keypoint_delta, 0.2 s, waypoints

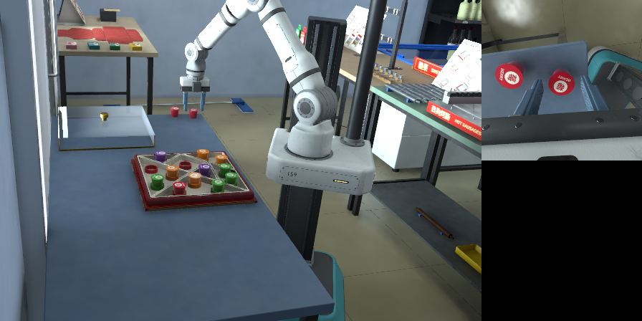R -128 656 1964, 0 100 0, 96 0 26, 54. Base. Camera 1478, 4 40 91, 100 -9 0

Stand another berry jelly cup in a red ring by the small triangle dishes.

R500505500500500501500500501 B500500500
